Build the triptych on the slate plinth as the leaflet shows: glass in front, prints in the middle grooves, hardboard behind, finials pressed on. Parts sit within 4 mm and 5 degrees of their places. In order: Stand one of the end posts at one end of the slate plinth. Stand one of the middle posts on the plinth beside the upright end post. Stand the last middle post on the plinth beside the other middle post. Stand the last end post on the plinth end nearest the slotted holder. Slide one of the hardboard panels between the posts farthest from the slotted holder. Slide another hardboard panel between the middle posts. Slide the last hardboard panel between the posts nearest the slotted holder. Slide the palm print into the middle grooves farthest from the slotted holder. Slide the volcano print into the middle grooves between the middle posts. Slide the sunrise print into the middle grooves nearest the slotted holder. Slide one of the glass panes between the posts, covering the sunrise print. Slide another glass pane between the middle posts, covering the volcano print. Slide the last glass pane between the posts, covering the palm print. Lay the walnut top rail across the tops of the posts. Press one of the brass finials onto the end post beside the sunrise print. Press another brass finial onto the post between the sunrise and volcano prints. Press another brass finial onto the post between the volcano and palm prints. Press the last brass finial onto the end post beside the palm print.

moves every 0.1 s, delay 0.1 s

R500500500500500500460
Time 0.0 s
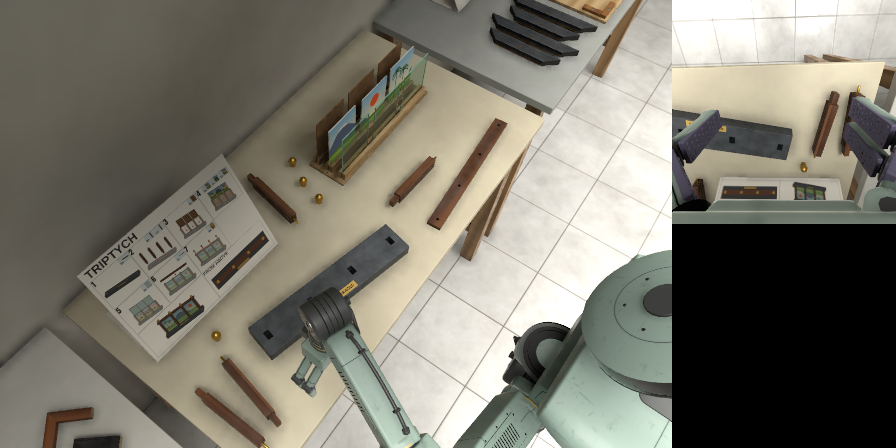C559 R497787342500600500437500422120e548765279

R499501501500502500460
R497503504500504500460e500496502
R494505508499509501460e500491505
R492507511498514502460e497492507
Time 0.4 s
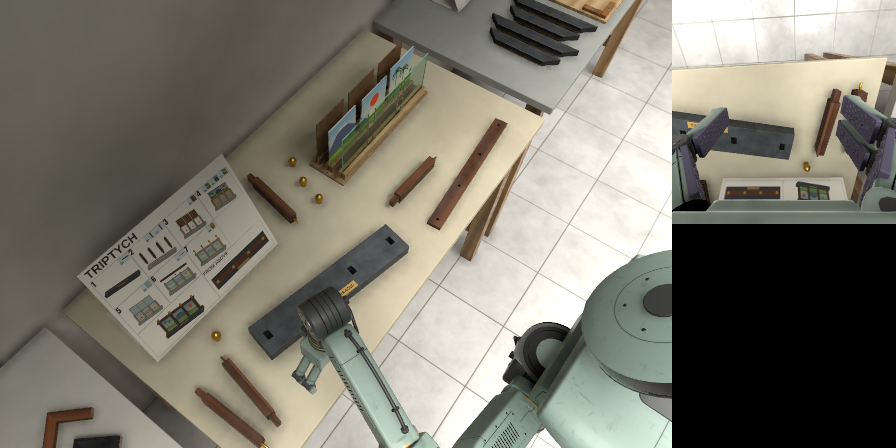C559 R496788343500600500434500425104e548764279

R491509513498517502460e491500509
R490510513498518502460e488505509
R490509512498519502464e488506509
R492507510498519502500
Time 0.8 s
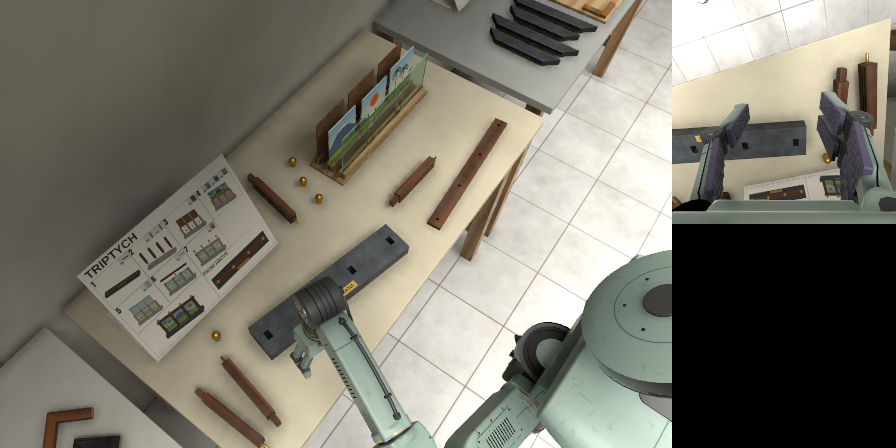C559 R493792348497600497418496443068e545763282

R493506509498519501500e493501507
R493506509497518501500e498493506
R494505508497519501500e499491506
R495505507497519502500e497498505
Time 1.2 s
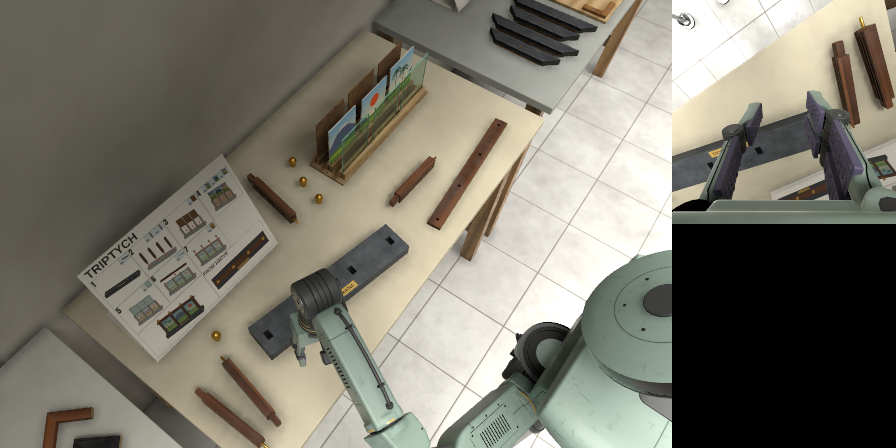C559 R490795352495600495406493467045e542764286

R495504506498519502500e495503504
R495504506497519501500
R495503505497519501500
R496504505497518501500
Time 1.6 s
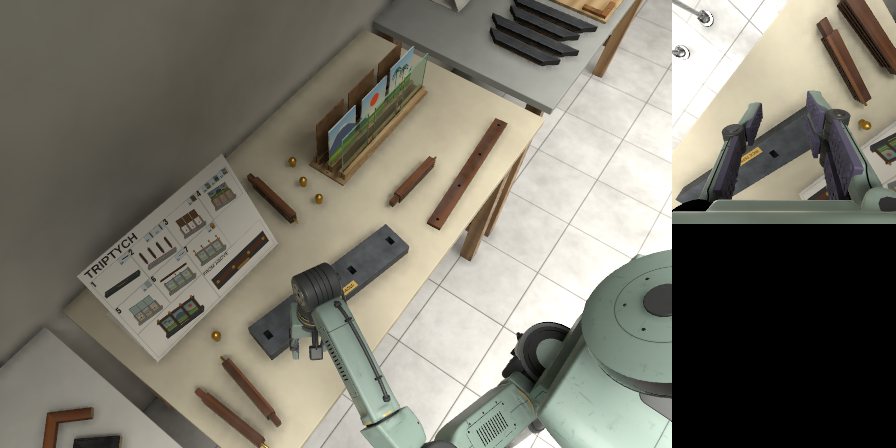C559 R488796355492599493401491494045e540764287

R496503505497518501500
R496503505496518501500e496501505
R496503504496519501500e497500504
R496503504496519501500
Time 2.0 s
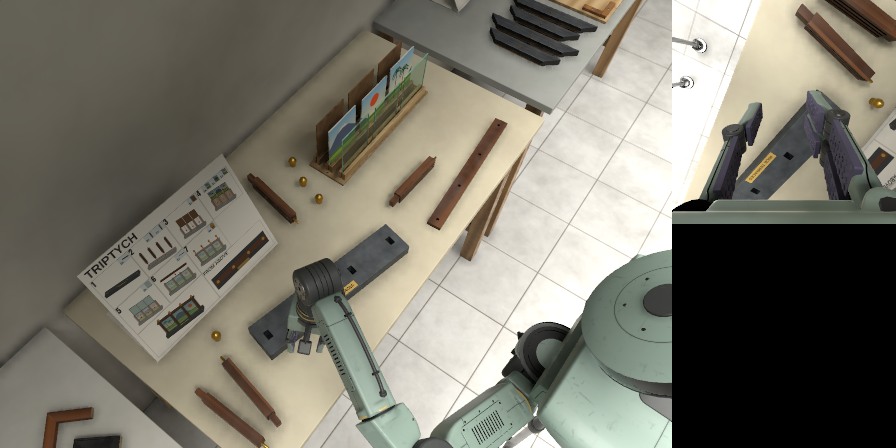C559 R486798357488599490403490520045e538765289

R495503505496519500500
R495503506496518500500
R494504506496518501500
R494504506496518501500e496501505
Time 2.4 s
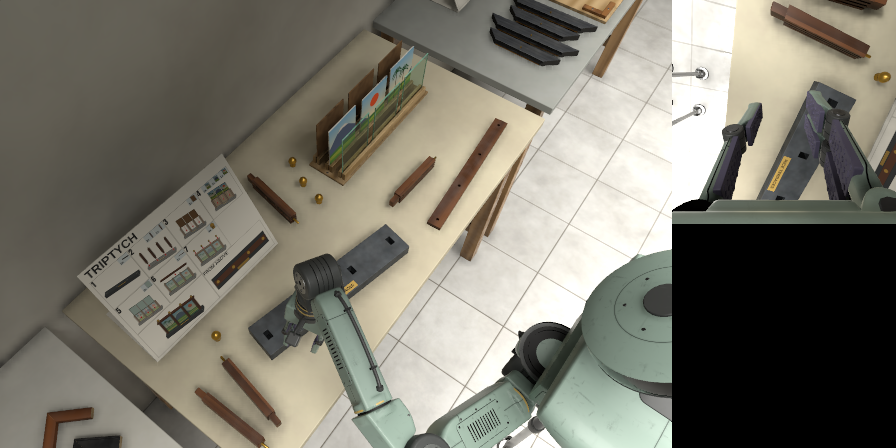C559 R484799359485598489412492546045e536767291

R493504508495519500500e496500506
R493505509495519500500e494500509
R492505509495518500500
R492506509496517500500
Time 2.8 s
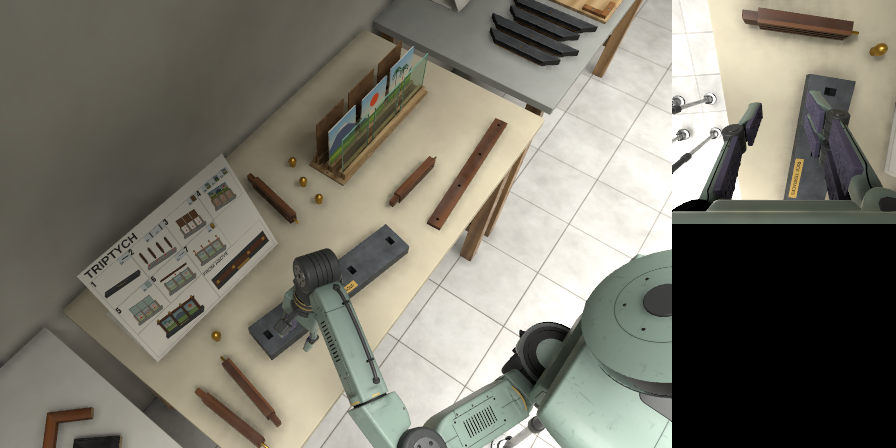C559 R481801362481597487427495568045e534767294

R493505508496514500500
R495504506497510501500
R497502504499506501500
hold
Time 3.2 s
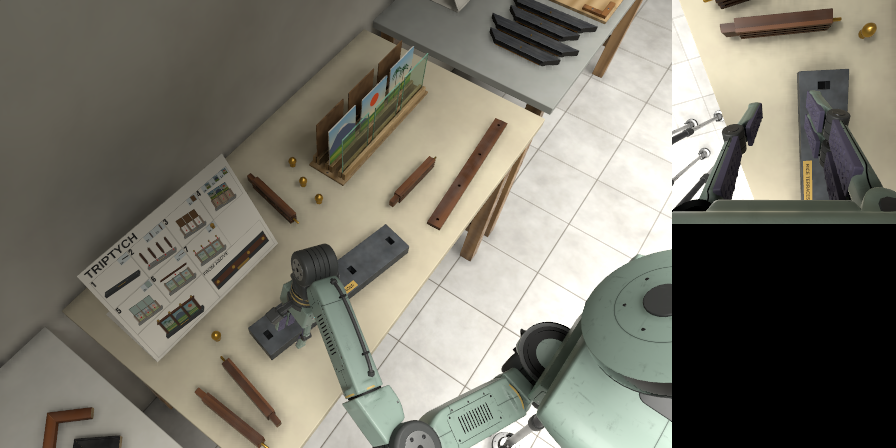C559 R478803365479597485441499580045e532768297

hold
R500499500500500500500
B505498502
B518495507
B532491512
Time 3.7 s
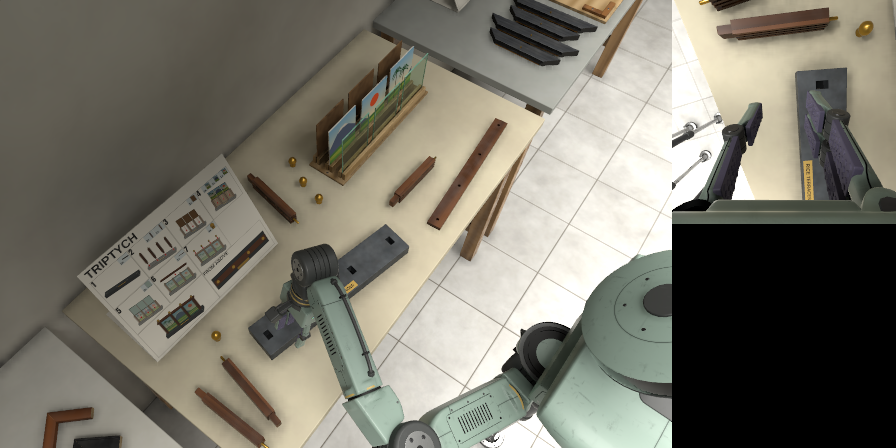C559 R478802365478597486441499581045e531769297

B539489514
B533491512
B519495507
hold
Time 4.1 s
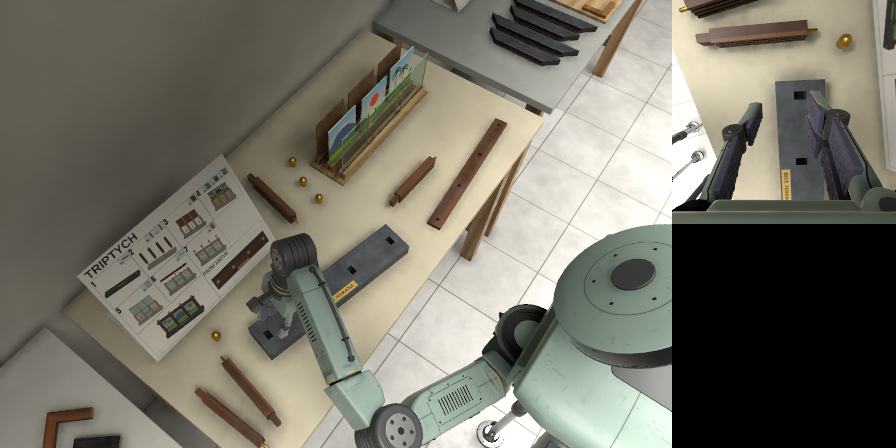C559 R468803371479597485439499579045e523769305

hold
hold
hold
hold
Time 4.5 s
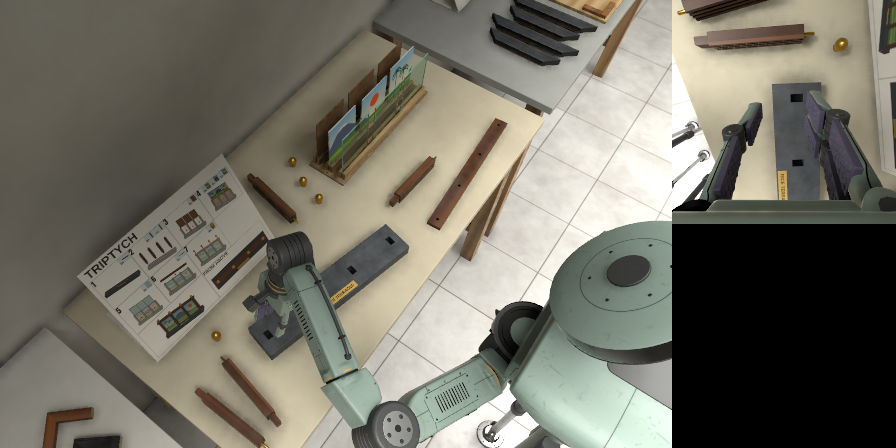C559 R467802371479597485438499579045e523769305

hold
R502502508500497500500
R503505518499494500500
R505509531498489500500
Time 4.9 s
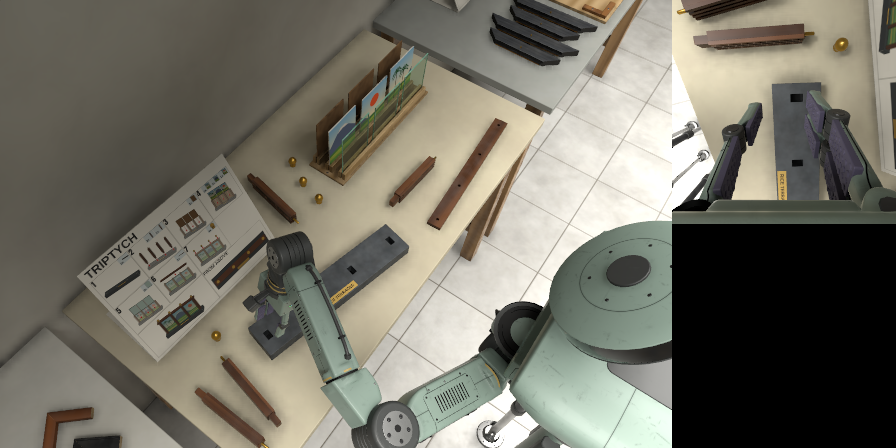C559 R467803372479597485437499578045e522769306

R505512539497485500500
R501515542497482500500e481495545
R495516541496480500500
R487517532496480501500
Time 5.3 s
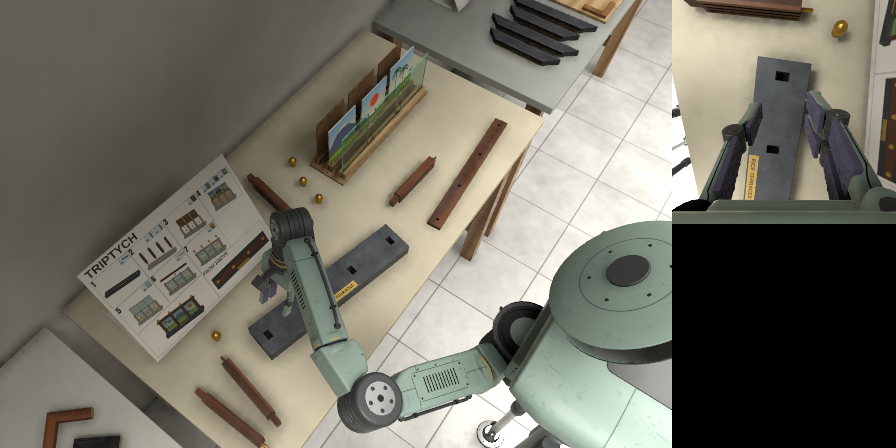C559 R468807387483596477423502564045e515768320

R480517522497480501500
R475516505497480500500e495498529
R474514491497480500500e499494520
R476510478497480501500e500498507
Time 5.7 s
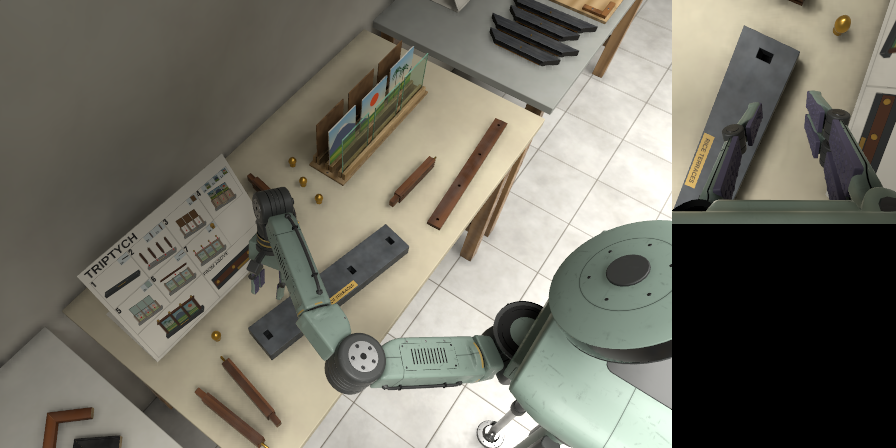C559 R461814396491594468408505539045e510768337

R479507471497480501500e499504500
R484505467497481501500e499504495
R489503466496481501500e500503494
R492502465496480501500e500503492
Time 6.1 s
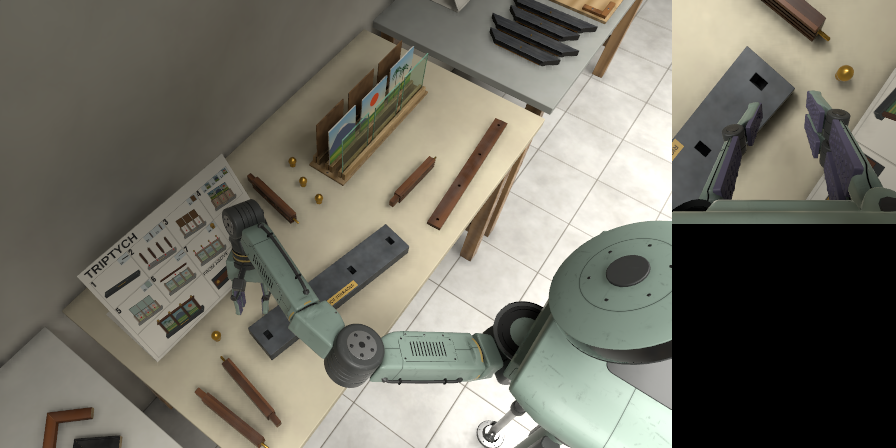C559 R453818386501593463401505512045e510769339

R493501465496480500500e501503492
R496501465497480500500e501501491
R498500465497480500500e503498490
R499500465496481500500e504494492
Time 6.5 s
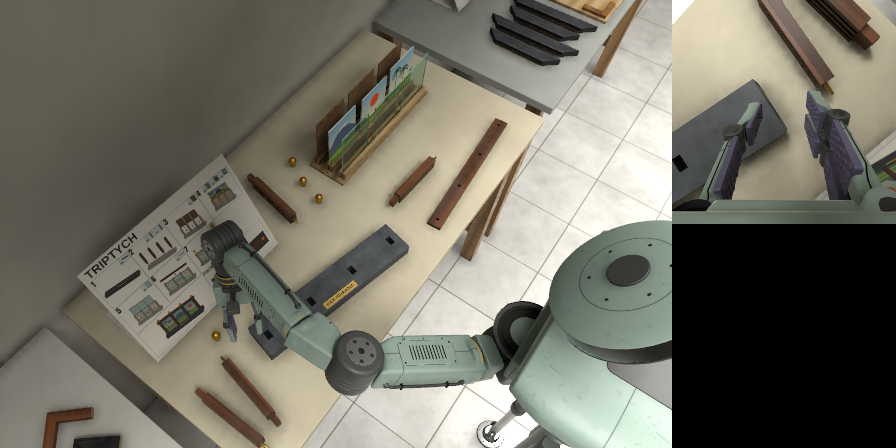C559 R450818371512591460402505483045e510770336

R500499466496480500500e504492493
R501499468496480500500e504492495
R502499467496480500500e506492493
R503499468496481500500e505493494
